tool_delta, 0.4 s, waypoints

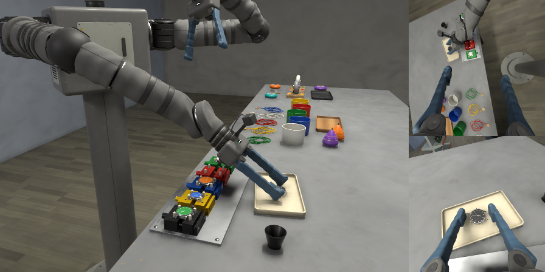R 177 363 669, 76 59 -28, -35 0 -94, 58. L 1 64 966, 2 90 -43, -75 30 59, 124. Camera 388, 0 33 94, 100 0 0

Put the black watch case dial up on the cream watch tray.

R531500453
